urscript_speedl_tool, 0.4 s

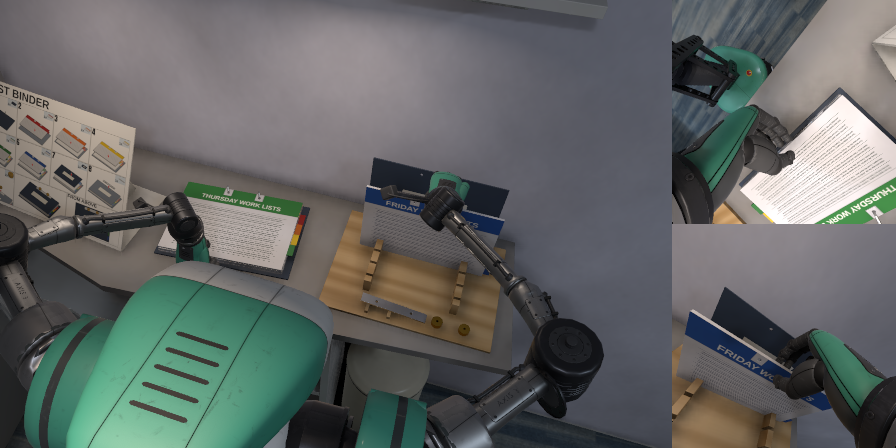R 257 979 857, 8 97 25, 29 -26 92, 14, tips 15 32 124, 24 61 125, 6 61 125, -10 40 66, -22 39 60. L -244 1139 837, 27 71 65, 26 -71 66, 13, tips 15 -33 124, 21 -60 126, 4 -61 125, -12 -61 121, -28 -63 109. Base. Camera 2050, 4 77 63, 100 -5 0

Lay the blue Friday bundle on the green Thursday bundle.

speedl(in_tool([0.000, 0.000, 0.007, 0.00, 0.00, 0.00]), a=5) # right
rq_move(219) # right
set_thumb([0.000, 0.000, 0.000]) # right
set_index([0.000, 0.000, 0.000]) # right
set_middle([0.000, 0.000, 0.000]) # right
set_ring([0.000, 0.000, 0.000]) # right
set_little([0.000, 0.000, 0.000]) # right
speedl(in_tool([-0.010, 0.027, -0.105, -0.49, 0.00, 0.00]), a=5) # left
rq_move(224) # left
set_thumb([0.000, 0.000, 0.000]) # left
set_index([0.000, 0.000, 0.000]) # left
set_middle([0.000, 0.000, 0.000]) # left
set_ring([0.000, 0.000, 0.000]) # left
set_little([0.000, 0.000, 0.000]) # left
set_base([0.000, 0.000, 0.000])
